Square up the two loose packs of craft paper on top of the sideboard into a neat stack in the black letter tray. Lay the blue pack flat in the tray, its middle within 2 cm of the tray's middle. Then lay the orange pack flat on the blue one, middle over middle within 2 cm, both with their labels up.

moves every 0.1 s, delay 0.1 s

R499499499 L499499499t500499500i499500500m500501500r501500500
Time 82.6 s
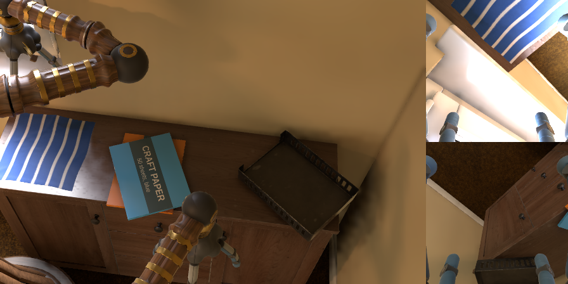C555 R508842394500600500511500599196t500390679i609500679m500609679r391500679e447783309 L366830548500600500489500401195t500610679i610500679m500390679r390500679e456767500

R499493496501499499500 L502497496498499498500t500494500i494500500m500506500r506500500
R499483491502498498500 L508495492496497496500t500488500i488500500m500512500r512500500
R499473486503498498500 L514491486493495494500t500489500i488500500m500512500r512500500
R499468482503497498500 L521488481490493491500t500491500i489500500m500511500r511500500e500461496
R499465482503497498500 L527488479488491489500t500494500i489500500m500511500r511500500e500450494
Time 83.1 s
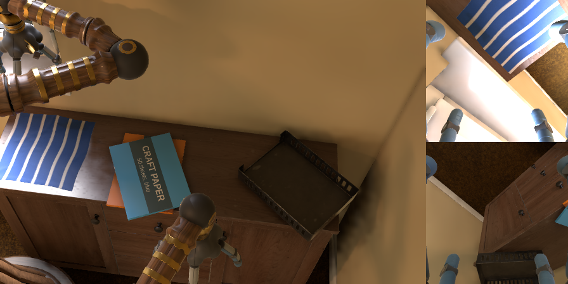C555 R508834390502600503508497600196t500390679i609500679m500609679r391500679e446781305 L371828544507599492494493400175t500598679i597500679m500403679r403500679e456763500

R499465482503497497500 L531488478488491489500t500495500i489500500m500511500r511500500e500464491
R500466482504497497500 L536490479489490489500t500495500i489500500m500511500r511500500e504480485
R501466482504497498500 L542492480490488490500t500493500i489500500m500511500r511500500e506484478
R501465482503497498500 L546496483492487492500t500492500i489500500m500511500r511500500e506471468
R500465482503496498500 L549499486495487493500t500491500i488500500m500512500r512500500e502452461
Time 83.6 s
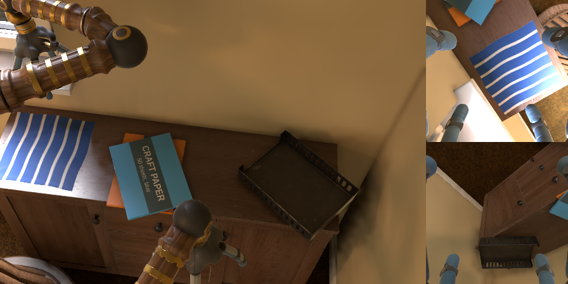C555 R509817381507599509503491600196t500390679i609500679m500609679r391500679e443774294 L389823534526594478509475404152t500589679i582500679m500418679r418500679e457745495

R499465481503497497500 L549502488497487495500t500491500i488500500m500512500r512500500e501458457
R499465481504497497500 L549504491499487497500t500491500i488500500m500512500r512500500e506481451
R499466482504497497500 L550507493500487499500t500491500i488500500m500512500r512500500e509498446
R500466483503497498500 L551509494501486499500t500491500i495500500m500505500r505500500e508504445
R500466483503497498500 L550510494501485499500t500490500i495500500m500505500r505500500e506505445
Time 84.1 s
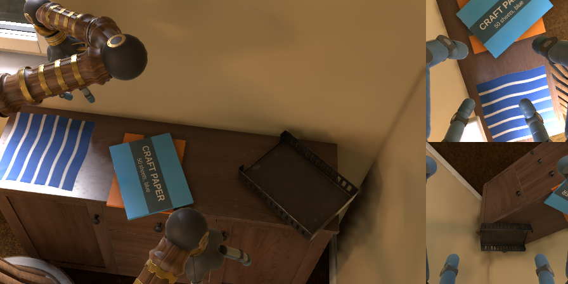C555 R510796371512598517495484599196t500390679i609500679m500609679r391500679e440767286 L420825528538591481533468411117t500573679i563500679m500437679r437500679e459730472

R500466482504496497500e493482487 L549510493501485499500t500488500e506515443
R499465481504496497500e489472482 L548510491501484498500t500496500i492500499m500508499r508500499
R499465482503497497500e491474487 L548510489501483496500t500486497i476500494m500525494r525500494
R499465482503497497500e494483492 L546510486502483494500t500498500i499500500m500501500r501500500
R499465483504497497500e494489492 L543509485502483493500t500499500i507500501m500493501r493500501
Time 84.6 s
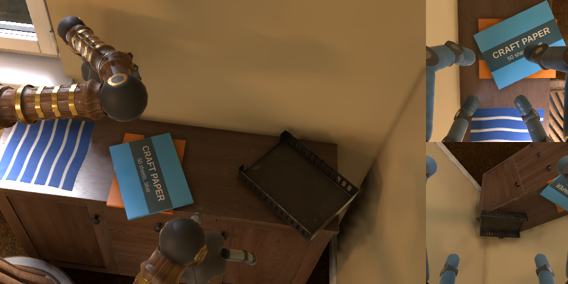C555 R511780363515596523488479597196t500390679i609500679m500609679r391500679e435755278 L445831525543590492555467423094t500561679i553500678m500447678r447500678e461734444

R500468484504497498500e495490494 L539508483502483492500
R500474486503498498500e497492497 L535507483503483491500
R499483491e499496499 L529505485503486492500
R498492497501499499500e500498500 L521503488502490493500
R499498501e501500501 L512502493502494496500
